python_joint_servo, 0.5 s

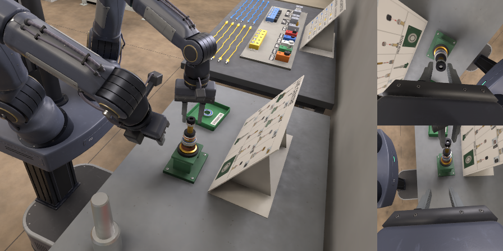R joints -6 18 -10 92 14 71 81, 459 -178 255, 0 50 -86, 100 0 0, 44. L joints -54 50 -43 77 13 70 127, 499 5 201, 0 1 -100, -93 -38 -1, 35. Torso joints 482. Base. Camera 715 -659 747, -25 73 -64, 92 38 8
right.servo_j([-0.098, 0.319, -0.173, 1.605, 0.242, 1.245, 1.421])
right.gripper.move(0.044)
left.servo_j([-0.940, 0.868, -0.753, 1.346, 0.227, 1.227, 2.224])
left.gripper.move(0.035)
torso.move(0.482)
base.move(0.000, 0.000, 0.000)

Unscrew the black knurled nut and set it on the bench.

right.servo_j([-0.098, 0.319, -0.173, 1.605, 0.242, 1.246, 1.422])
left.servo_j([-0.808, 0.792, -0.500, 1.350, 0.024, 1.210, 1.264])
